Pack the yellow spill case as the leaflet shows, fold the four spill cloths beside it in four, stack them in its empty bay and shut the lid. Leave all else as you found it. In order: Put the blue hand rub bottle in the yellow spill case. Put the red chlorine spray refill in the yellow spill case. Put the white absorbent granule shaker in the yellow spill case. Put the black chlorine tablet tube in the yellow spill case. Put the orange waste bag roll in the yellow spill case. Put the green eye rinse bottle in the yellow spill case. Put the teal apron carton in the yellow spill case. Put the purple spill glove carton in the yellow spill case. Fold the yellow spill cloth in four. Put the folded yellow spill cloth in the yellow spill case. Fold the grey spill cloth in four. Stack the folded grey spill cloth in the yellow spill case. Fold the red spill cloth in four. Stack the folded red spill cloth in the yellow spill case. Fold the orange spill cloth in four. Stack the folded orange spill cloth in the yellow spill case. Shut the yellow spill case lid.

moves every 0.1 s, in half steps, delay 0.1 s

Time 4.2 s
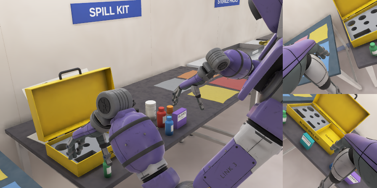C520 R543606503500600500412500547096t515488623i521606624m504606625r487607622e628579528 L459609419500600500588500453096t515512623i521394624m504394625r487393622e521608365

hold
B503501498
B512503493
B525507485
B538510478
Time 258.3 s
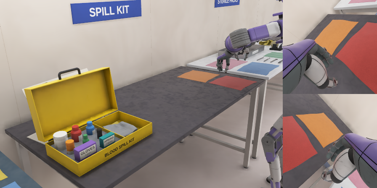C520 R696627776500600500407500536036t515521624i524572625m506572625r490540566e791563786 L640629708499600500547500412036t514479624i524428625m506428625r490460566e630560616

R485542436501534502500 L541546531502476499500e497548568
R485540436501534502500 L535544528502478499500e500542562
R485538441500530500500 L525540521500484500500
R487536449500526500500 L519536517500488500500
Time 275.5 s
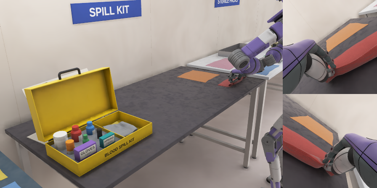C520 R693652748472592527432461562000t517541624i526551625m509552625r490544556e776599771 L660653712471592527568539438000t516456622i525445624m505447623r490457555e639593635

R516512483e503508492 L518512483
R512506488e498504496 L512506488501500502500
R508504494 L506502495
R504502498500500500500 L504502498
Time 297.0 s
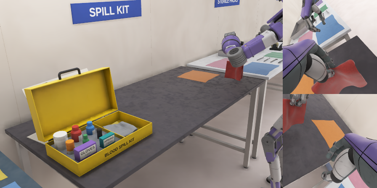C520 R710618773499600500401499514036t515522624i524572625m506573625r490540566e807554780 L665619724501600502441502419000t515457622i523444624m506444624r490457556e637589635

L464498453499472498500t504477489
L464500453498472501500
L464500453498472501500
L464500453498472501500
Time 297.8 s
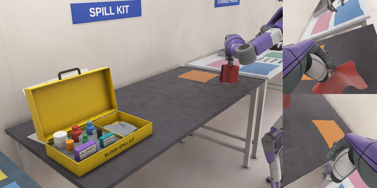C520 R710618772499600500401499514036t515522624i524572625m506573625r490540566e807554780 L650618704500600501479501402000t515457622i523444624m506444624r490457556e639578607

L466500452498470501500
L466498452500470500500
L468500451500472500500
L470500450500472500500
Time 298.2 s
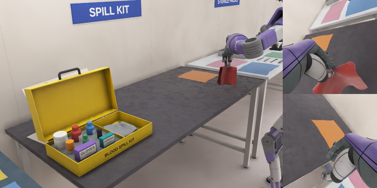C520 R710618773499600500401499514036t515522624i524572625m506573625r490540566e807554780 L643618694500600501500501400000t514457622i523444624m505444624r490457556e642567596

L471500447500472500500
L471500447500472500500
L473502448500472500500
L475502448500472500500
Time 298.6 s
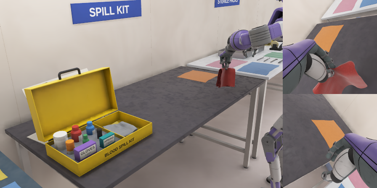C520 R710618773499600500401499514036t515522624i524572625m506573625r490540566e807554780 L636618683500600501521501402000t514457622i523444624m505444624r490457556e646550588

L475500448499472498500e524436484
L476500445497472499500
L476502445498472501500
L475502443500472500500
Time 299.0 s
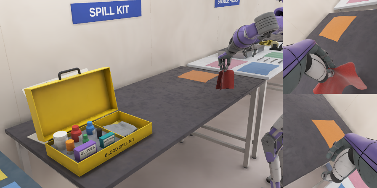C520 R710618773499600500401499514036t515522624i524572625m506573625r490540566e807554780 L631618672500600500540500408000t514457622i523444624m505445624r490457556e651536584

L474502446500472500500
L474502446500472500500
L477502447500472500500
L479500450498472501500
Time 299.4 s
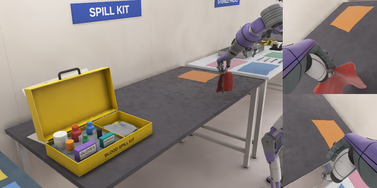C520 R710618773499600500401499514036t515522624i524572625m506573625r490540566e807554780 L626619660500600501558500419000t514457622i523444624m505445624r490457556e657528581

L481500456498476501500
L483502464500482500500
L488502475500488500500
L493500486500492500500
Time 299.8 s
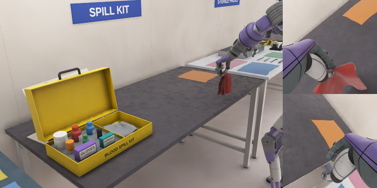C520 R710618773499600500401499514036t515522624i524572625m506573625r490540566e807554780 L622619651500600500571500430000t514457622i523444624m505445624r490457556e662525579

L497500493498496501500
hold
hold
hold
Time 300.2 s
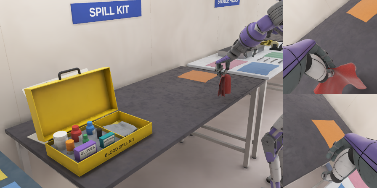C520 R710618773499600500401499514036t515522624i524572625m506573625r490540566e807554780 L621619649500600500574500432000t514457622i523444624m505445624r490457556e663525578

hold
hold
hold
hold
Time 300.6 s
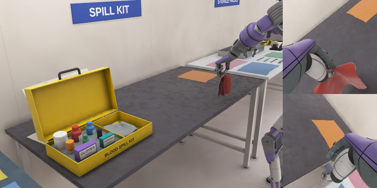C520 R710618773499600500401499514036t515522624i524572625m506573625r490540566e807554780 L621619649500600500574500432000t514457622i523444624m505445624r490457556e662525578

B500502500
B500504500
L500500500502500499500 B500506500
B500508500
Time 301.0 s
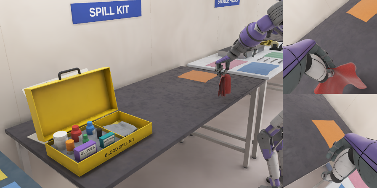C520 R709618772499600500401499514036t515522624i524572625m506573625r490540566e806554780 L620619649500600500574500432000t514457622i523444624m505445624r490457556e662525578

B500510500
L499500498 B500512500
B500513500
B500515500
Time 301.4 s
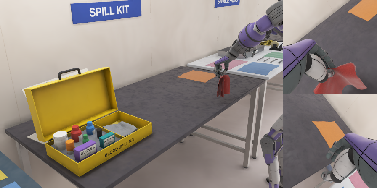C520 R707618769499600500401499514036t515522624i524572625m506573625r490540566e803554777 L618619646500600500574500432000t514457622i523444624m505445624r490457556e659525575

B500518500
B500520500
B500521499
B500523499
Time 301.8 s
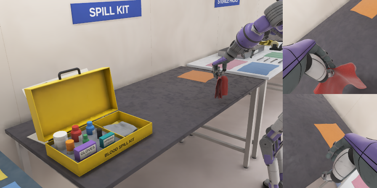C520 R702618764499600500401499514036t515522624i524572625m506573625r490540566e799554771 L613619640500600500574500432000t514457622i523444624m505445624r490457556e655525569

B500525500
B500527500
B500528500
B500529500
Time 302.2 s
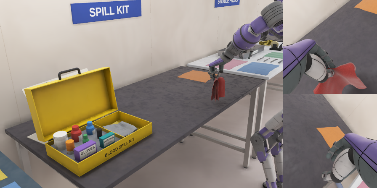C520 R695618756499600500401499514036t515522624i524572625m506573625r490540566e792554764 L606619633500600500574500432000t514457622i523444624m505445624r490457556e648525562

B500531500
B500532499
B500533499
B500534500
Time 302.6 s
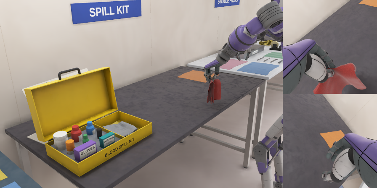C520 R686618747499600500401499514036t515522624i524572625m506573625r490540566e783554754 L597619623500600500573500432000t514457622i523444624m505445624r490457556e639525552

B500536500
B500537500
B500538499
B500539500
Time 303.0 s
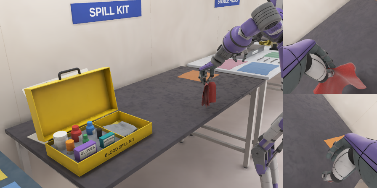C520 R676618736499600500401499514036t515522624i524572625m506573625r490540566e773554743 L587619612500600500573500432000t514457622i523444624m505445624r490457556e629525541

B500540500
B500540500
B500541499
B500541499
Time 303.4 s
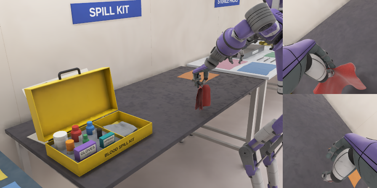C520 R665618723499600500401499514036t515522624i524572625m506573625r490540566e762554731 L576619600500600500573500432000t514457622i523444624m505445624r490457556e617525529

B500542499
B500541500
B500542500
B500543500
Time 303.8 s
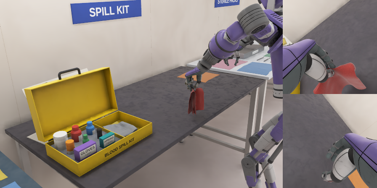C520 R653618710499600500401499514036t515522624i524572625m506573625r490540566e751554718 L564619587500600501573500432000t514457622i523444624m505445624r490457556e605525516

B500542499
B500542499
B500542500
B500541500
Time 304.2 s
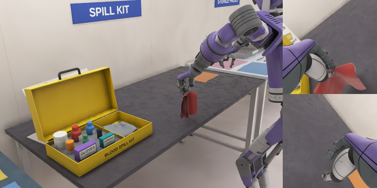C520 R642618697499600500401499514036t515522624i524572625m506573625r490540566e739554704 L552619574500600501573500432000t514457622i523444624m505445624r490457556e593525503

B500540500
B500541499
B500540500
B500539500
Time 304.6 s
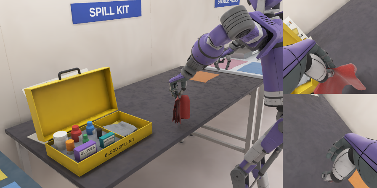C520 R630618685499600500401499514036t515522624i524572625m506573625r490540566e727554691 L540619562500600500573500432000t514457622i523444624m505445624r490457556e581525491

B500538500
B500538499
B500536499
B500536500
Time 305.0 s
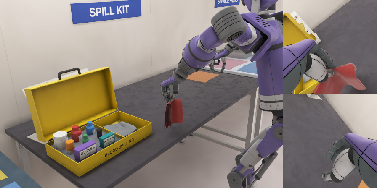C520 R619618673499600500401499515036t515522624i524572625m506573625r490540566e716554680 L529619550500600500573500432000t514457622i523444624m505445624r490457556e570525479

B500534500
B500533500
B500531499
B500529500
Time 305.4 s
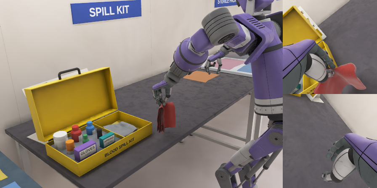C520 R609618662499600500401499515036t515522624i524572625m506573625r490540566e706554669 L519619539500600500573500432000t514457622i523444624m505445624r490457556e560525468

B500529500
B500527500
B500525499
B500523499
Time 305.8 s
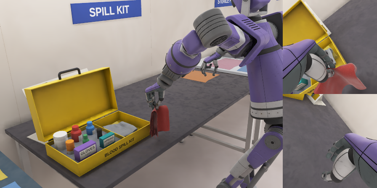C520 R601618653499600500401499515036t515522624i524572625m506573625r490540566e698554660 L511619530500600501573500432000t514457622i523444624m505445624r490457556e552525459

B500522500
B500520500
B500518500
B500516500
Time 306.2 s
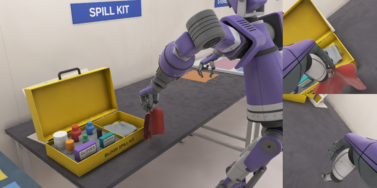C520 R595618646499600500401499515036t515522624i524572625m506573625r490540566e692554653 L504619524500600501573500431000t514457622i523444624m505445624r490457556e546525453

B500515500
B500513500
B500510500
B500508500
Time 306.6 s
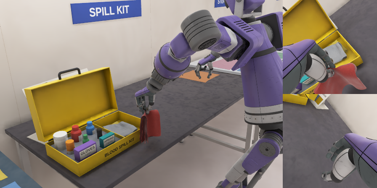C520 R591618642499600500401499515036t515522624i524572625m506573625r490540566e688554648 L500619519500600501573500431000t514457622i523444624m505445624r490457556e541525448

B500506500
B500504500
hold
hold
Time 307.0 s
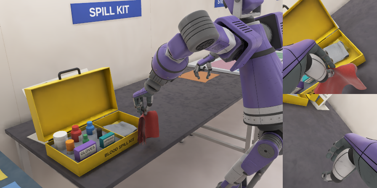C520 R589618640499600500401499515036t515522624i524572625m506573625r490540566e686554646 L498619517500600501573500431000t514457622i523444624m505445624r490457556e539525446

hold
hold
hold
hold
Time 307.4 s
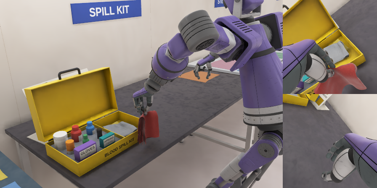C520 R589618640499600500401499515036t515522624i524572625m506573625r490540566e686554646 L498619517500600500573500431000t514457622i523444624m505445624r490457556e539525446

hold
hold
hold
hold
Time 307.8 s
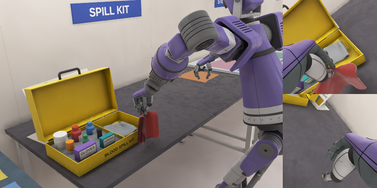C520 R589618640499600500401499515036t515522624i524572625m506573625r490540566e686554646 L498619517500600500573500431000t514457622i523444624m505445624r490457556e539525446

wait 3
L497502512500498500500
L491504524
L483504535497496499500
L477506540
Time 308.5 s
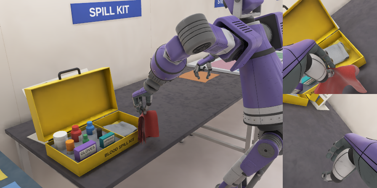C520 R589618640499600500401499515036t515522624i524572625m506573625r490540566e686554646 L497620520500600500574500432000t514457622i523444624m505445624r490457556e537527446

L470508540496498497500
L465510539496498497500
L462510536496498495500
L462512536496500495500
